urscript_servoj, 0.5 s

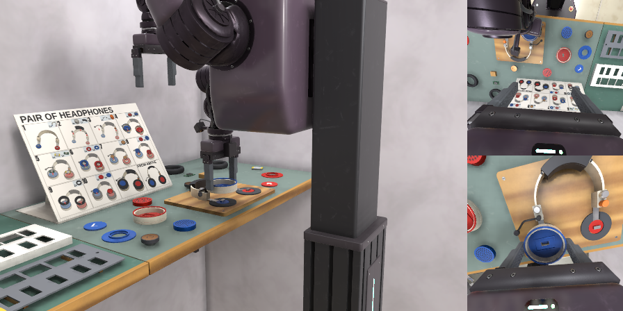R joints 95 40 -116 134 -72 -13 8, 293 -140 69, 0 -1 -100, -12 -99 1, 82. L joints 147 -3 -124 91 -50 56 -172, 440 -56 341, 0 0 -100, 0 100 0, 110. Torso joints 785. Base. Camera -394 803 375, 55 -81 -20, -83 -56 -1
servoj([1.6581, 0.7006, -2.0189, 2.3412, -1.2498, -0.2220, 0.1416]) # right
rq_move(64) # right
servoj([2.5677, -0.0596, -2.1569, 1.5939, -0.8693, 0.9784, -3.0027]) # left
rq_move(0) # left
set_torso([0.785])
set_base([0.000, 0.000, 0.0000])

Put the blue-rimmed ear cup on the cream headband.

servoj([1.6059, 0.6819, -2.0462, 2.3006, -1.2143, -0.2799, 0.1163]) # right
rq_move(87) # right
servoj([2.5681, -0.0582, -2.1565, 1.5951, -0.8693, 0.9781, -3.0025]) # left
set_base([0.000, 0.000, 0.0001])
